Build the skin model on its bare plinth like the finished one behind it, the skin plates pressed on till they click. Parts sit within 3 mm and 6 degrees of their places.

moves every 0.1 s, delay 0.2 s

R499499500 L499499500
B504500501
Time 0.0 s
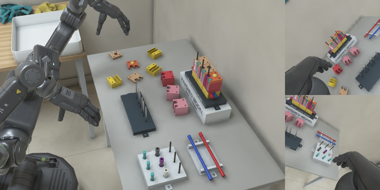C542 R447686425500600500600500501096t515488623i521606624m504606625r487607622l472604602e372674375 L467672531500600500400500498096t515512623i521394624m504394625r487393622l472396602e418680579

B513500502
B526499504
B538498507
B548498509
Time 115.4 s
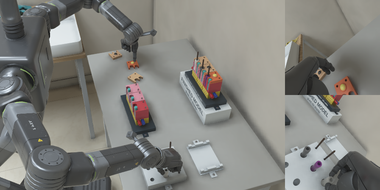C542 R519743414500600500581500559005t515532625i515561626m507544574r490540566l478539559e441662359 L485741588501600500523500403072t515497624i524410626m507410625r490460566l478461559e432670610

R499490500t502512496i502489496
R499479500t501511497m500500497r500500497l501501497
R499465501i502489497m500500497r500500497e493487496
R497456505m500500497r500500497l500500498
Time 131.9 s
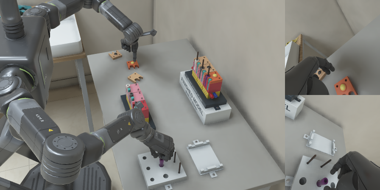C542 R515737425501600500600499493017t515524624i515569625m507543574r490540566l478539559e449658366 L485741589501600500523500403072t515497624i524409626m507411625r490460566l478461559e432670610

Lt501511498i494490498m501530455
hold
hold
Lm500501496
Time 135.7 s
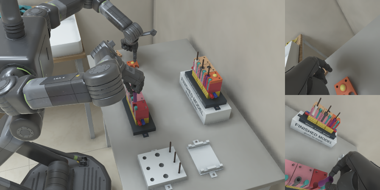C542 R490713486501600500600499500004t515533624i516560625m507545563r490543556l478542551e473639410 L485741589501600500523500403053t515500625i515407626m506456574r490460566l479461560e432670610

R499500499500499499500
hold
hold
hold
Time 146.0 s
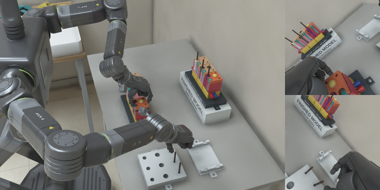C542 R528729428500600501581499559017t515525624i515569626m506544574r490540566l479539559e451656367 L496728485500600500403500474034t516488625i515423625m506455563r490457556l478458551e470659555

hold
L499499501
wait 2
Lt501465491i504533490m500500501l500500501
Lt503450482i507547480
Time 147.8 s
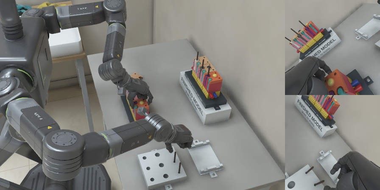C542 R528728428501600501581499559017t515525624i515569626m506544574r490540566l479539559e451656367 L495730484502600500403502474031t515484624i514421623m506455563r490457556l478458551e470661555

L501500503
L502497502
L501496502
hold
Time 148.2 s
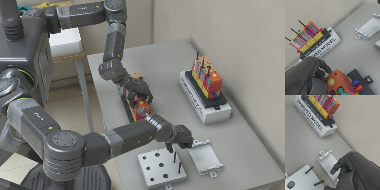C542 R528729428500600501581499559017t515525624i515569626m506544574r490540566l479539559e451656367 L495730485501600500403501474031t515484624i515420623m506455563r490457556l478458551e470661555

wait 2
L502496502t502473494i503528495
Lt499500500i500501500
Lt500501500i500499500
L500495501i500497499
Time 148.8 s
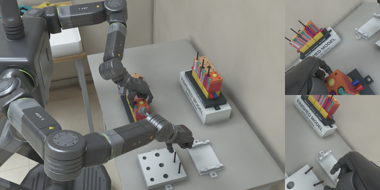C542 R528729428500600501581499559017t515525624i515569626m506544574r490540566l479539559e451656367 L495729485501600500403501474032t516485624i515421624m506455563r490457556l478458551e470660555

L499488501t500499500i500497500
L499481502t500500499i500497500
L497476509500497500500t500508499i500492501m500501504r500502503l501501503e497484506
L493477519500492501500t500512499i500487501m500502507r500503504e496485512
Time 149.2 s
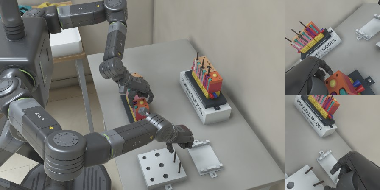C542 R528729428500600501581499559017t515525624i515569626m506544574r490540566l479539559e451656367 L496727485501600500403501474037t516489625i515418624m506455563r490457556l478458551e470658556

L487484538500484500500t499511500i500488501m500501509r500502506l501502506e493489523
L483493555500477500500t499505500i500494500r500500504l500501503e490496535
L480501567500473500500i500501500m500499504r500500503e487501541
L478508572500470501500r500500502l500500502e484496540
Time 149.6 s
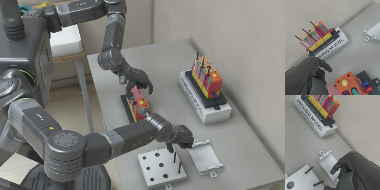C542 R528729428500600501581499559017t515525624i515569626m506544574r490540566l479539559e451656367 L494720492501600500407501464052t516499624i515406625m506457569r490460560l478460554e469655560

L478512573500469501500m500500502r500500502e481496540
L478511572500469500500r500500502e477498542
L477515572501470500500r500500502l501500502e474508546
L477516572501470500500e470513546
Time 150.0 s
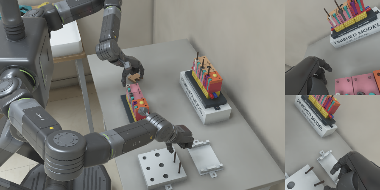C542 R528729428500600501581499559017t515525624i515569626m506544574r490540566l479539559e451656367 L487722517501600500426500433054t515500624i515406625m506456574r490460564l478460557e462653576

L478518572500470501500e465514546
L478518571500470501500e461513544
L478518570500470500500e457511542
L478518570501470500500
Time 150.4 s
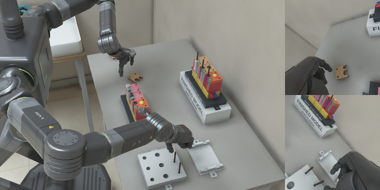C542 R528729428500600501581499559017t515525624i515569626m506544574r490540566l479539559e451656367 L478728544501600500458500409053t515500624i515406625m506457574r490460566l479461559e451657594

L479519569501471500500
L479520570501471500500
L479520569500471500500
L479520569500471500500
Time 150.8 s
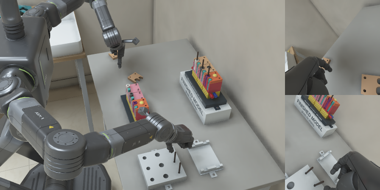C542 R528729428500600501581499559017t515525624i515569626m506544574r490540566l479539559e451656367 L470736574501600500501500400053t515500624i515406625m506457574r490460566l479461559e428663612

L480520565500472500500
L481519559501475500500
L485515545501480500500
L490509531501487500500
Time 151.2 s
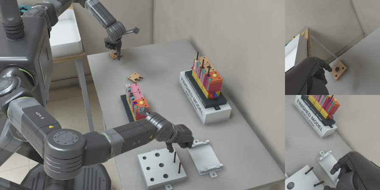C542 R528728428500600501581499559017t515525624i515569626m506544574r490540566l479539559e451656367 L463743597500600500534500406053t515500624i515406625m506457574r490460566l479461559e415666618

L496504514500494499500
L498501505
hold
hold
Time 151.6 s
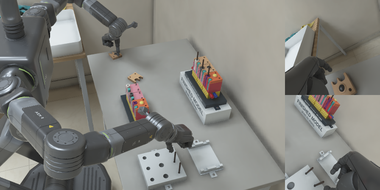C542 R528728428500600501581499559017t515525624i515569626m506544574r490540566l479539559e451656367 L459748611501600500552500414053t515500624i515406625m506457574r490460566l479461559e408668620

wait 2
L500499499
L500499498
hold
L500498498
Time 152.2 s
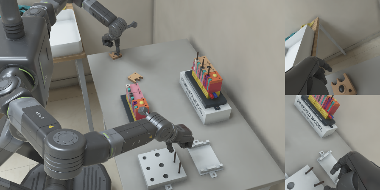C542 R528728428500600501581499559017t515525624i515569626m506544574r490540566l479539559e451656367 L459748611501600500552500414053t515500624i515406625m506457574r490460566l479461559e408668620

hold
hold
hold
L500508499500499501500t500492500i500507500
L500516499t500486500i500513500
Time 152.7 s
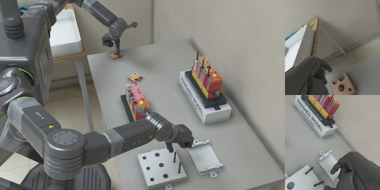C542 R528728428500600501581499559017t515525624i515569626m506544574r490540566l479539559e451656367 L459748611501600500552500414053t515500624i515406625m506457574r490460566l479461559e408668620

L500520499t500486500i500513500
L499516499t500487500i500512500e510501497
L499509499t500495500i500505500m500500499e507498498
L499504499t501493500i501508500m500500497r500500498l500500498e503500499
